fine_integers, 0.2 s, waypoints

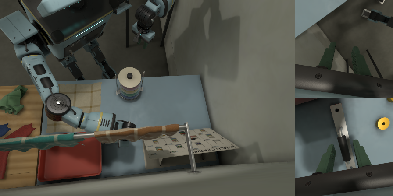R 615 -204 51, -12 -15 -98, -78 62 1, 38. L 332 206 251, 0 0 -100, -99 -13 0, 34. Base. Camera 762 -284 1106, -20 32 -93, 69 72 10
61453,-20434,5107,12908,-26653,1183,3756,33206,20591,25073,-23619,20668,30,3394,0,0,0

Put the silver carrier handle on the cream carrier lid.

61384,-20615,4353,12912,-26661,1179,3755,33203,20591,25075,-23614,20663,12,3394,0,13,0
